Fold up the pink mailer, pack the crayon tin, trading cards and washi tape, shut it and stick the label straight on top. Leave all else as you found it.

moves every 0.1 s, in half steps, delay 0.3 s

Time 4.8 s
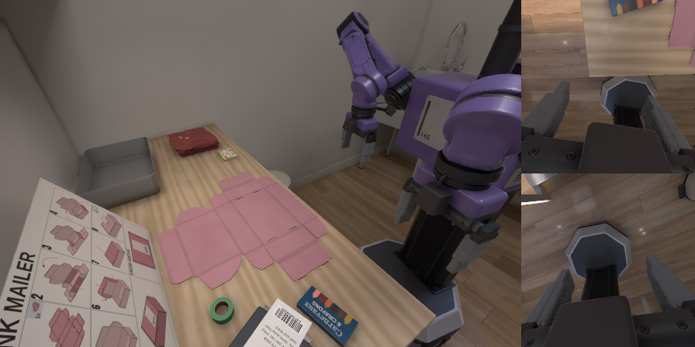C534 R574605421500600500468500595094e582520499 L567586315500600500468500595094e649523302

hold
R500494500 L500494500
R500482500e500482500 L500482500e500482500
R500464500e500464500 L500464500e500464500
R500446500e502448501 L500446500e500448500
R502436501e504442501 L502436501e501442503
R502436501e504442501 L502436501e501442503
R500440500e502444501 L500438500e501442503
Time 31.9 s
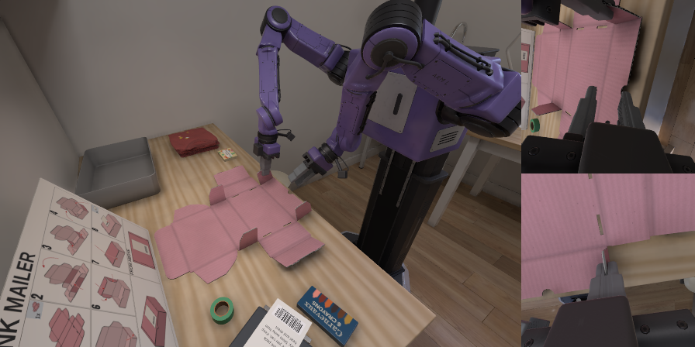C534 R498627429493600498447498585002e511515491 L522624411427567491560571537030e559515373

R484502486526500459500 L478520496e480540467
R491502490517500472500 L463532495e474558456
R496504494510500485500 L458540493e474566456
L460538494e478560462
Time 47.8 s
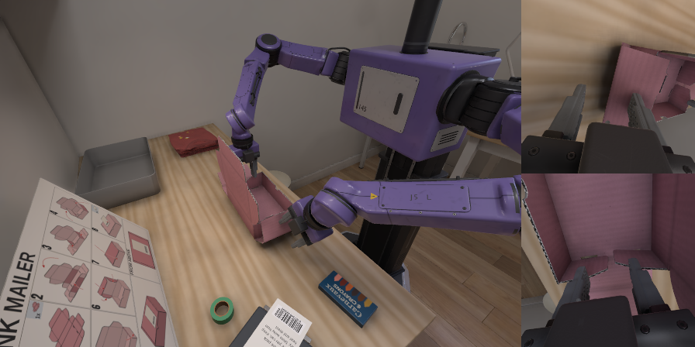C534 R482624419500600500413500450052e504533491 L513622355461581544460442571056e607550300

L473502537477490500500
L484500520484492498497
L494502504492496499497
hold
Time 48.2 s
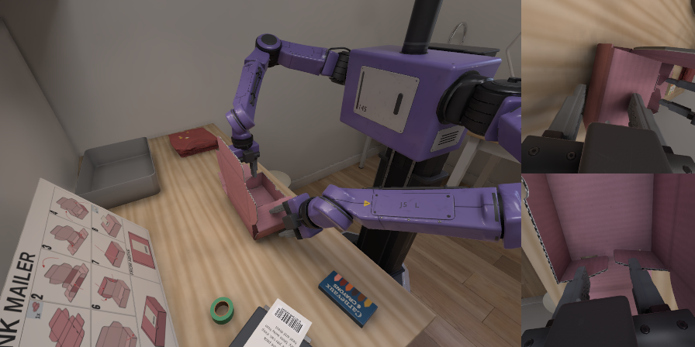C534 R482624419500600500413500450051e504533491 L506622365449571549464431563056e602551301

L498504499498500499500
hold
hold
hold
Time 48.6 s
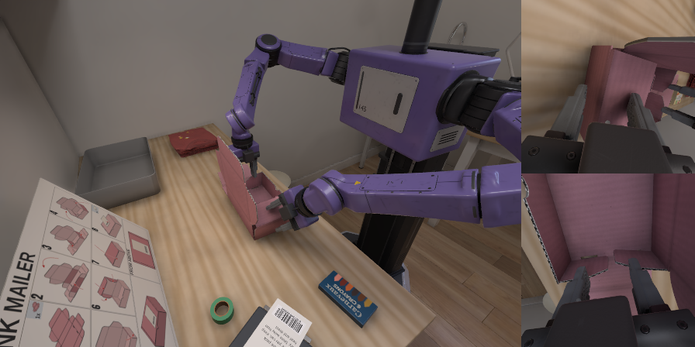C534 R482624419500600500413500450051e504533491 L505622367447574542462435566053e598547303

R500512500500500500497 L474508518470500495500e441476527
R500514500 L454514532441500493496e392456556
L449526532417494495500e360448582
R499514504 L461536518408486502491e364464595
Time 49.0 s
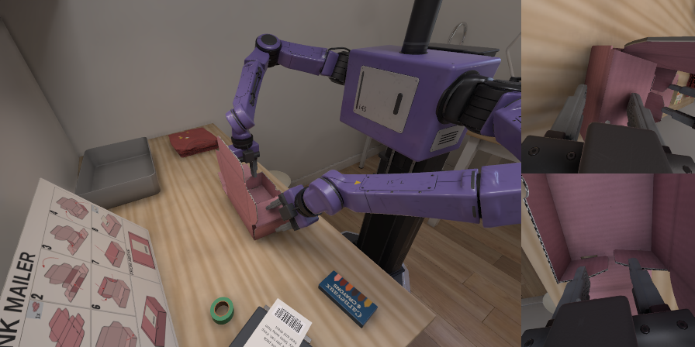C534 R482624419500600500413500450051e504533491 L505622367447574542462435566053e598547303

L477544504407486508500
L486544497414488513500
L490532492429492518500
L496518488447496521500
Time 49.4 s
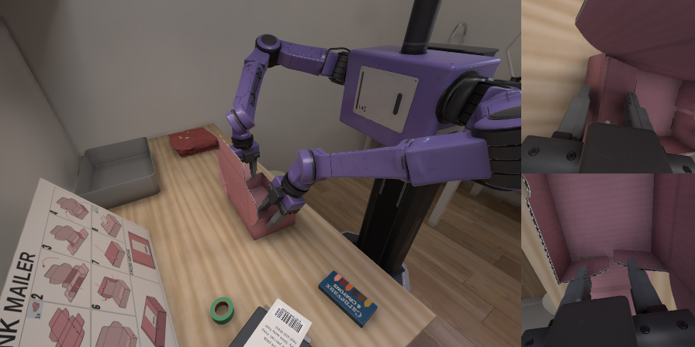C534 R482624419500600499413499450048e504533491 L499626372449586505458470586044e580540313

L498508489468498516500
L499504491484500509500
hold
hold
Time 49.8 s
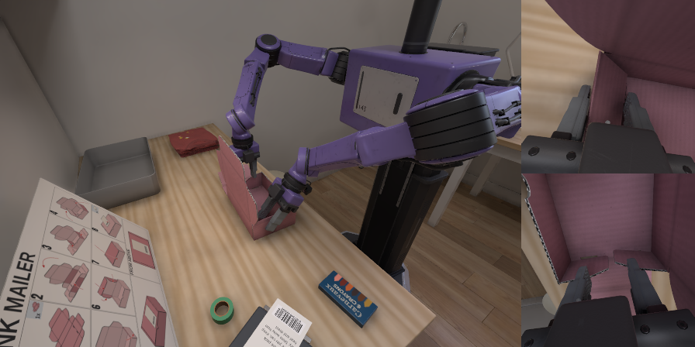C534 R482624419500600499413499450048e504533491 L497631371441576472456499590045e565540327

L500502496
hold
L502502490495498502486
L504502482485498507500
L508502479481500510474
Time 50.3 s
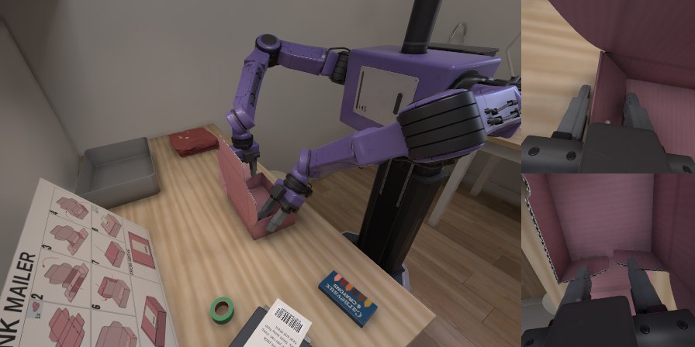C534 R482624419500600499413499450048e504533491 L497631371439573469456501590045e563540329

L507504481
L502506488
L500506487493498502500
L500504489
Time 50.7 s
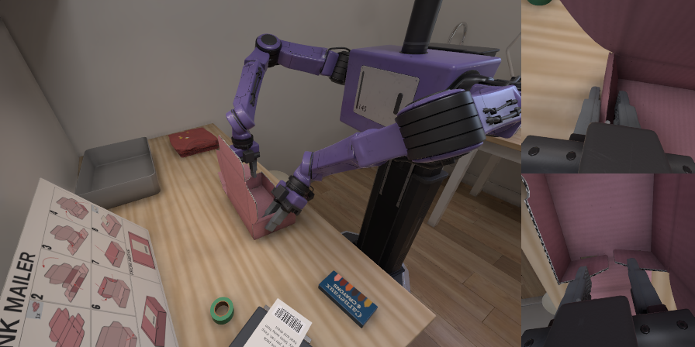C534 R482624419500600499413499450048e504533491 L498631369436569465456505590022e563540330

L500504489496498500490
hold
L498506493
L498514493
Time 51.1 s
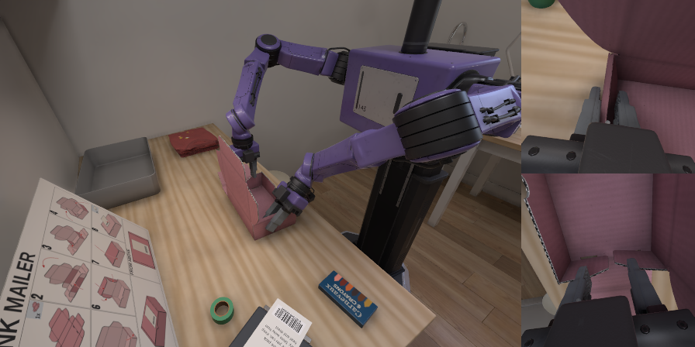C534 R482624419500600499413499450048e504533491 L499632368435567464456506590021e563541330

L498526493
L498534493e490526509
L498540495496498499510e490530509
L498540495496500499506e493530506
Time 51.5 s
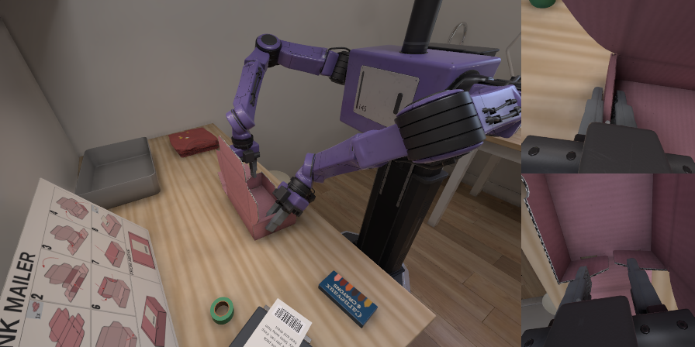C534 R482624419500600499413499450048e504533491 L499632368435567464456505590016e563541330

L498536495
hold
hold
hold
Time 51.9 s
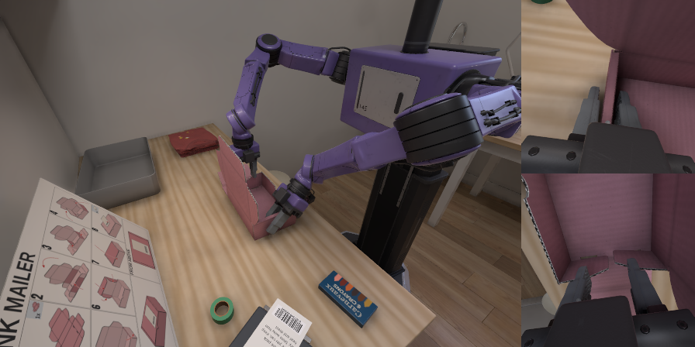C534 R482624419499600499413499450048e504533491 L499633368437569464456506589021e563542330

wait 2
L496508494
L496492494493498508488
L496490494
L495492496
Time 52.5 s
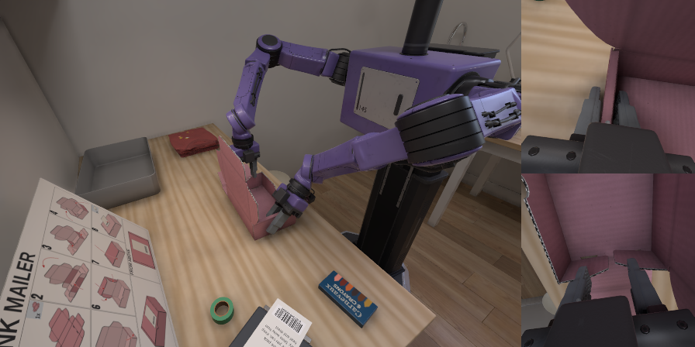C534 R482624419499600499413499450048e504534491 L499634368438570465456506590021e563542330

hold
hold
L495500496494500504495
hold
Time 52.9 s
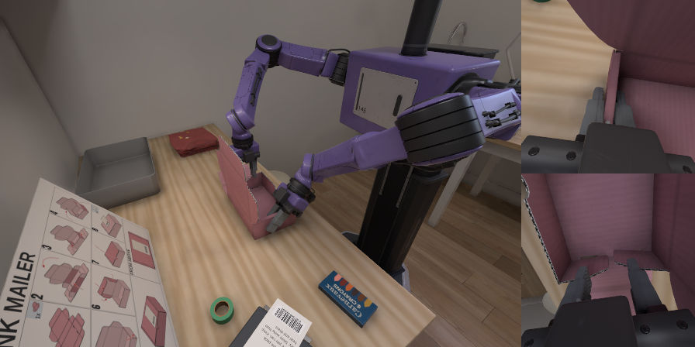C534 R482624419500600500413500450048e504534492 L499633368437569464455506589014e563541330

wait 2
L497512497
L498520495494500504508
L498528495
L498530495493498502510
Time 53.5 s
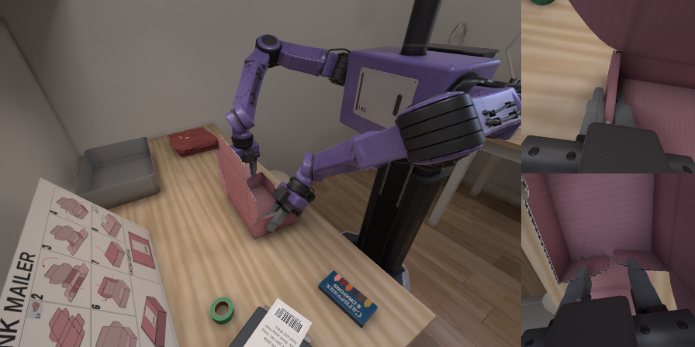C534 R482624419500600500413500450048e504534492 L499632368437569464455505589013e563541330

L497532497495498502507
L498532495
hold
hold
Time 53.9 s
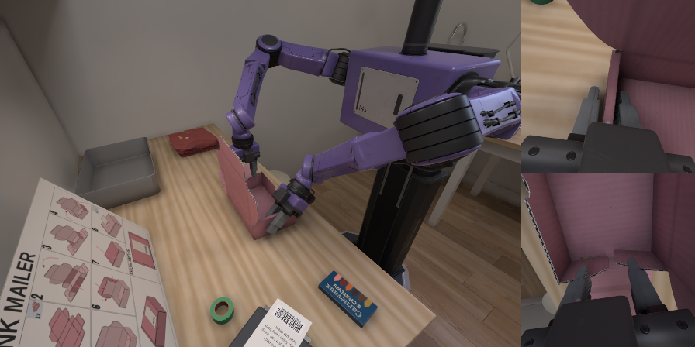C534 R482624419499600499413499450048e504534491 L499633368437568464456506589024e563542330

hold
hold
hold
R500490500 L497508497499498504505
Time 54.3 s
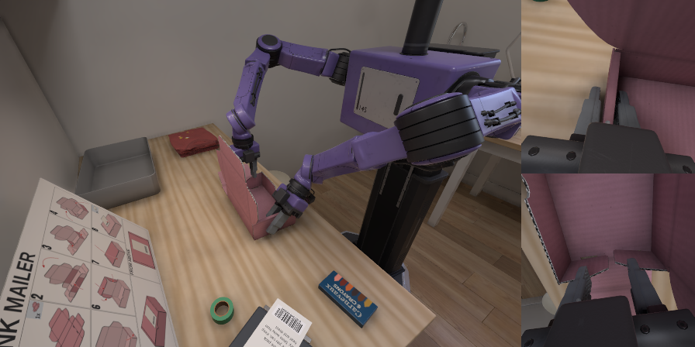C534 R482624419499600499413499450048e504534491 L499634368438570464456506590021e563542330

R499470504501504498497 L498492499503496497519
R490462515497518497500 L498490506516496480500
R481464529494534493496 L495492513526496465525e512486485
R471472549489556489500 L497500526535496451500e509494486
R462478563486572486493 L496510535537498446524e499508497
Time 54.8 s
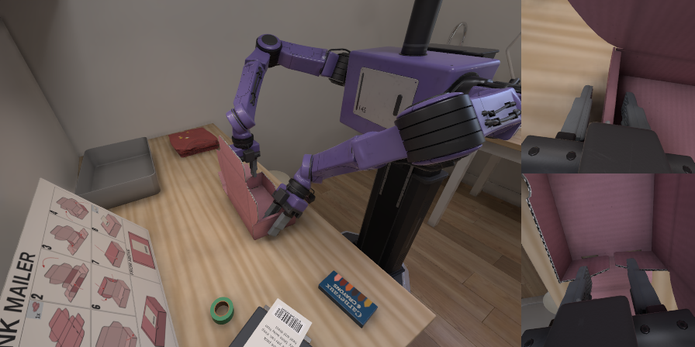C534 R482623419500600500413500451045e505533492 L499634368439572466456506590040e563541330

R456486571487584489500 L492516540534498449500e490516509
R457492569493588491491 L488518538529500455504e482524519
R462498567500590496500e517492545 L493518531521500467500e484526515
R466502562506590496491e513490528 L497516520514500480500
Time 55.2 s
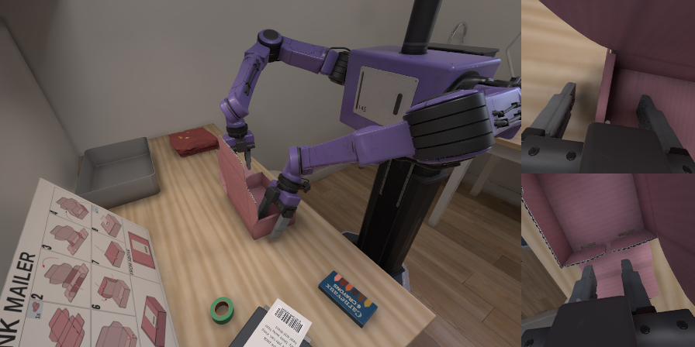C534 R478617425504600494403502475034e506530500 L499634371459588477454502589090e565540328

R469506561511590498500e511486517 L501514509
R469508561513590499492 L499512504
R469510561513590499500 L499514502501500498500
R469512561513588500494 L500512500
